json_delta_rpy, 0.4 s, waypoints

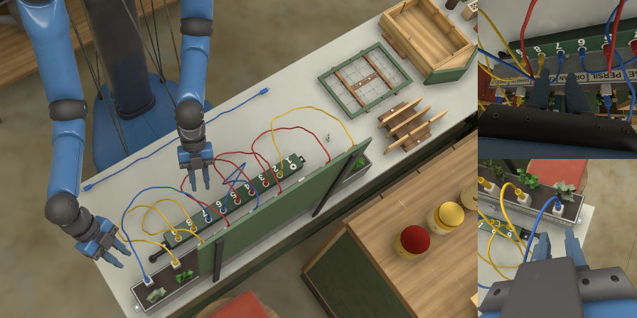R 630 -370 196, 57 24 -78, 46 -88 6, 26. L 555 -83 136, 59 -22 -78, 42 90 6, 26. Base. Camera 997 -348 1620, -28 25 -93, 56 83 6

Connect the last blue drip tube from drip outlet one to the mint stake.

{"right": {"position": {"x": -55.6, "y": -25.8, "z": 12.4}, "rotation": {"roll": -10.0, "pitch": 1.9, "yaw": 7.3}}, "left": {"position": {"x": -49.9, "y": 23.8, "z": 51.8}, "rotation": {"roll": 10.0, "pitch": 0.1, "yaw": -1.5}}, "base": {"forward": 0.3, "left": 0.0, "turn_left": 0.0}}
